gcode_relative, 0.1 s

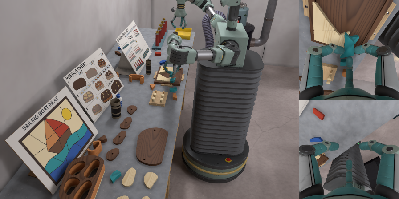R 360 -361 225, 0 0 -100, -97 -26 0, 55, tips 0 -35 137, 31 18 137, -31 18 137. L 386 131 68, 0 1 -100, -71 -71 -1, 24, tips 0 22 133, 18 -10 133, -16 -8 132. Base. Camera 347 1820 981, 10 -83 -55, -99 -11 0

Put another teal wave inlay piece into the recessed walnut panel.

T2 G91 G1 X-2.7 Y-9.6 Z-4.7 A-0.1 B0.2 C-2.2 S9.7
